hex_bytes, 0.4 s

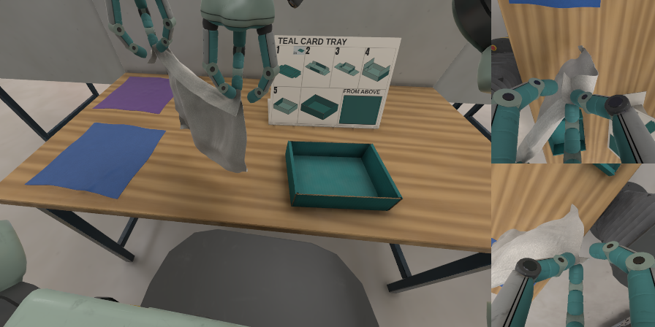R -15 157 303, -6 100 2, -4 1 -100, 16, tips 0 -6 145, 26 15 146, -8 9 146. L -180 135 431, 0 100 10, -35 -9 93, 15, tips 0 5 144, 25 -15 146, -10 -7 145. Base. Head 9 49. Camera 1278, 0 75 66, 100 0 0

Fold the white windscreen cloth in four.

72189B85880382EA68FDE80080080080080080080080080078C8E982479E7D4B17FFC800800800800800800800800800800800800800800
